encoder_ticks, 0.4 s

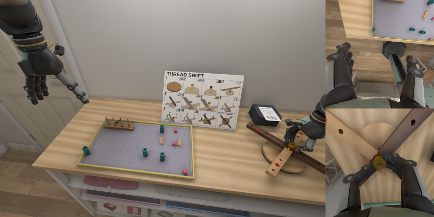R joints 108 52 -122 64 -79 18 103, 584 -515 96, 0 1 -100, 100 -5 0, 21, tips 0 -19 144, 23 15 146, 0 19 146, -23 79 145. L joints -15 143 25 103 -76 49 -141, 470 365 355, 0 0 -100, 0 -100 0, 126, tips 0 76 145, 23 -74 147, 0 -74 147, -23 -74 147. Torso joints 727. Base. Camera 140 8 614, 77 9 -64, 11 -99 0
3277,2645,660,2775,1154,2249,3218,21,0,-19,144,23,15,146,0,19,146,-23,79,145,1879,3677,2331,3216,1186,2608,440,126,0,76,145,23,-74,147,0,-74,147,-23,-74,147,727,0,0,2048

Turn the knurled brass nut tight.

3266,2660,694,2791,1136,2227,3762,6,0,-9,141,23,9,144,0,10,143,-23,79,145,1878,3678,2331,3215,1186,2608,439,126,0,76,145,23,-74,147,0,-74,147,-23,-74,147,727,0,0,2048
